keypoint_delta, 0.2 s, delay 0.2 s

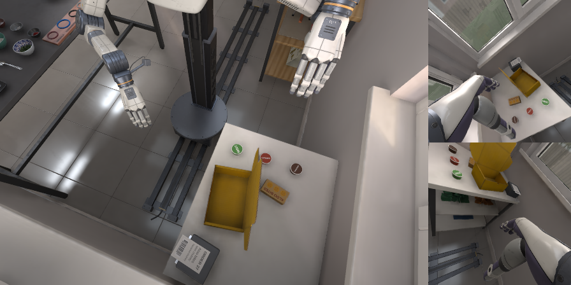R -292 787 485, -1 100 -3, 43 -2 -90, 96, tips 15 -12 123, 21 106 124, 4 106 125, -13 107 122, -28 104 102. L 220 433 386, 0 100 0, 36 0 93, 96, tips 15 12 123, 21 -106 124, 4 -106 125, -13 -107 122, -28 -104 102. Base. Camera 923, 0 91 41, 100 0 0

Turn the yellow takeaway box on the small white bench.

R499503502503498506501503505t500500500i500500500r500500500l500500500 L500500500
